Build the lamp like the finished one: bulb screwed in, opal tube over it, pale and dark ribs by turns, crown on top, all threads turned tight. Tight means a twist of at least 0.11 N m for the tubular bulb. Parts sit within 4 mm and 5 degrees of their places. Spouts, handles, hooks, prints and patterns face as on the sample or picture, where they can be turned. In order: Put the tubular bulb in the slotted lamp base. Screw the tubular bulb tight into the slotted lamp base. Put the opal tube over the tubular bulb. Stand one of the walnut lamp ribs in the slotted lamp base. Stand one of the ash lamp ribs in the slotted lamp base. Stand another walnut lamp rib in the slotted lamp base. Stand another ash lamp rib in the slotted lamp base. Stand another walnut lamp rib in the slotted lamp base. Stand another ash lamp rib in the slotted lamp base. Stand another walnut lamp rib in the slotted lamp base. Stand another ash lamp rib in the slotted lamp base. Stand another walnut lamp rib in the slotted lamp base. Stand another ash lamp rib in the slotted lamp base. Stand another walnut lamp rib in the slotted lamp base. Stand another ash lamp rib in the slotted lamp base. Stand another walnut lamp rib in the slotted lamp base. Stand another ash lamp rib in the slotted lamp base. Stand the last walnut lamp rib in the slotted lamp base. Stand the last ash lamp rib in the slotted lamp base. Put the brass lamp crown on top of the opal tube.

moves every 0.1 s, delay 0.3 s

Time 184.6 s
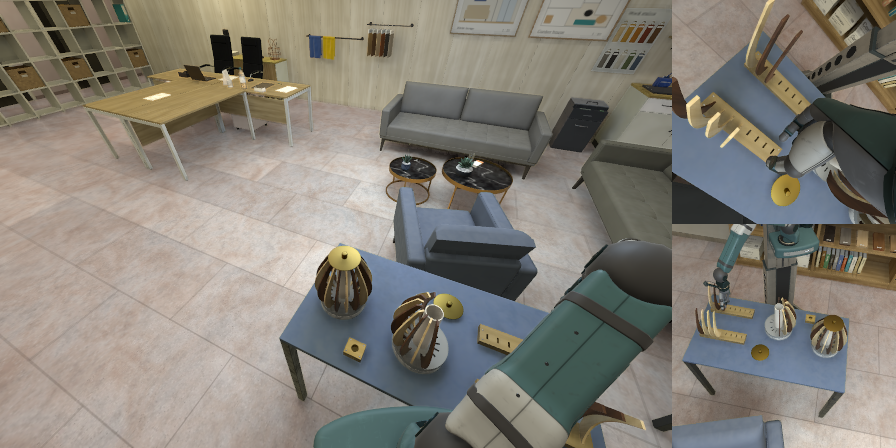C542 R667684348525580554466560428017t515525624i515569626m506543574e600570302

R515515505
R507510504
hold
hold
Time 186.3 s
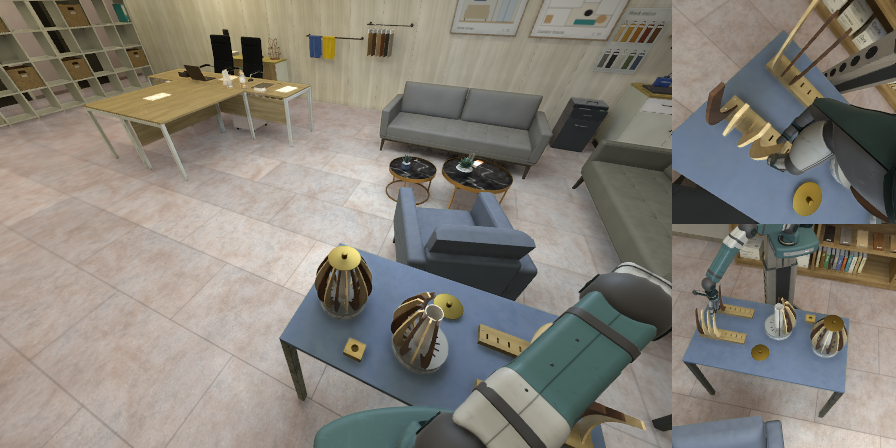C542 R682695349525580555466560428009t515528625i516560626m506544574e611590304

R500491500m500500497
R500487500m500500497
R500484500
R500480500m500500497
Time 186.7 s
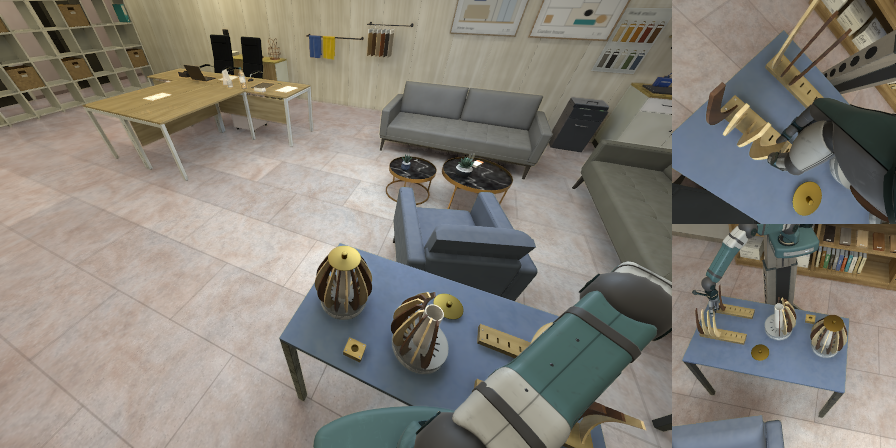C542 R682695349525580555466560428007t516530624i516560626m506544570e611589303

R498475500500497500500
R496472501500493500500
R493475502500486500500m500500497
R490481503500479500500
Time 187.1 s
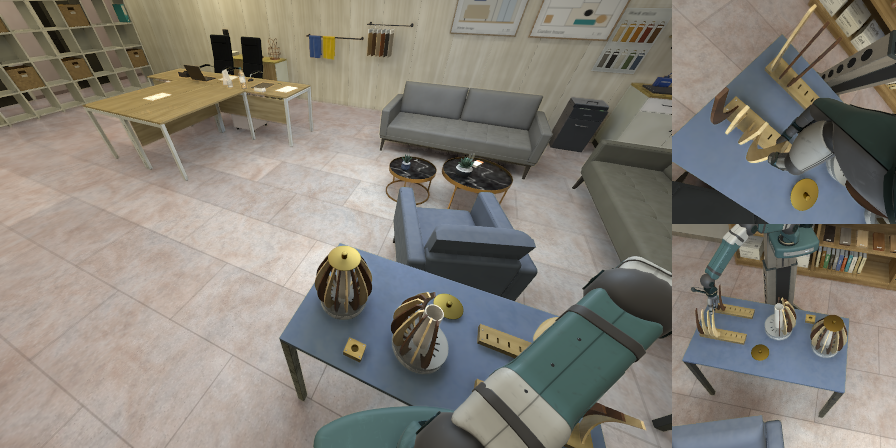C542 R682688349525580555466560428007t515530624i516560626m506544567e609585303

R486490505500471500500
R483496506500464500500
R480499507500458500500
R479500508500454500500
